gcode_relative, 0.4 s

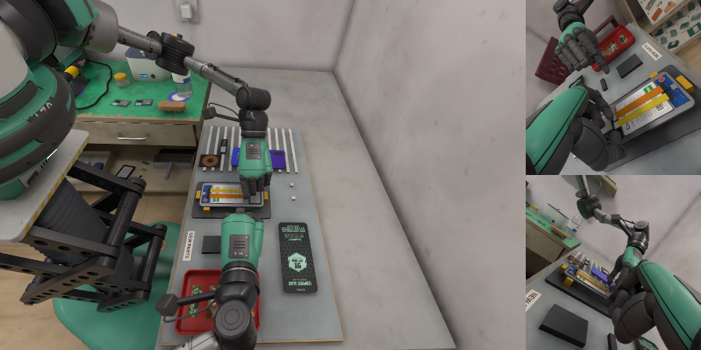R 433 -72 69, -1 64 -77, 1 77 64, 0, tips 21 44 80, 17 47 124, 6 44 74, -10 40 66, -22 39 60. L 458 41 47, 1 -3 -100, -4 100 -3, 10, tips 18 -29 106, 18 -64 108, 6 -43 74, -9 -40 65, -21 -39 60. Base. Camera 457 -335 538, 6 65 -75, 100 -2 6

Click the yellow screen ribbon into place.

T1 G91 G1 X-1.6 Y8.4 Z-0.4
T2 G91 G1 X-12.1 Y32.6 Z6.8 A0.2 B0.5 C14.0 S13.2
